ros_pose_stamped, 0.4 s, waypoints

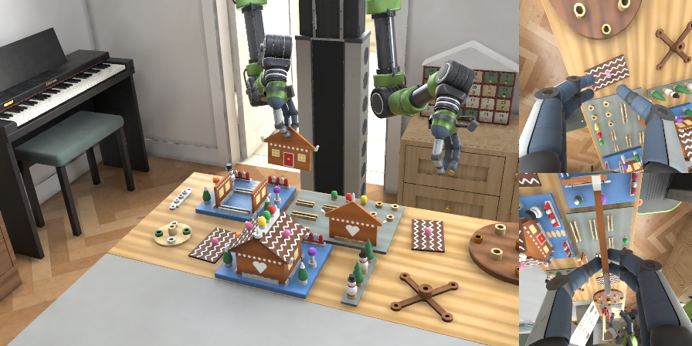R 475 60 265, -2 22 -98, -100 0 3, 2, tips 0 -11 144, 12 9 146, -12 9 146. L 449 489 204, 17 12 -98, 95 -29 12, 30, tips 0 24 145, 12 -23 146, -12 -24 147. Base. Camera 1863 635 951, -79 -39 -48, -41 91 -7
right_pose: {position: {x: 0.4752, y: 0.0601, z: 0.2647}, orientation: {x: -0.702, y: 0.704, z: 0.087, w: 0.069}}
right_gripper: {position: 0.0022}
right_thumb: {thumb_x: 0.0000, thumb_y: -0.0107, thumb_z: 0.1441}
right_index: {index_x: 0.0115, index_y: 0.0087, index_z: 0.1461}
right_middle: {middle_x: -0.0115, middle_y: 0.0086, middle_z: 0.1461}
left_pose: {position: {x: 0.4488, y: 0.4893, z: 0.2042}, orientation: {x: 0.797, y: 0.596, z: 0.104, w: 0.000}}
left_gripper: {position: 0.0303}
left_thumb: {thumb_x: 0.0000, thumb_y: 0.0240, thumb_z: 0.1450}
left_index: {index_x: 0.0115, index_y: -0.0230, index_z: 0.1463}
left_middle: {middle_x: -0.0115, middle_y: -0.0237, middle_z: 0.1468}
base: {forward: 0.0000, left: 0.0000, turn_left: 0.000}

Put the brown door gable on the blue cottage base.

right_pose: {position: {x: 0.4531, y: -0.0557, z: 0.2522}, orientation: {x: -0.705, y: 0.702, z: 0.084, w: 0.052}}
right_gripper: {position: 0.0002}
right_thumb: {thumb_x: 0.0000, thumb_y: 0.0068, thumb_z: 0.1355}
right_index: {index_x: 0.0115, index_y: -0.0042, index_z: 0.1401}
right_middle: {middle_x: -0.0115, middle_y: -0.0048, middle_z: 0.1397}
left_gripper: {position: 0.0304}
left_thumb: {thumb_x: 0.0000, thumb_y: 0.0241, thumb_z: 0.1450}
left_index: {index_x: 0.0115, index_y: -0.0224, index_z: 0.1462}
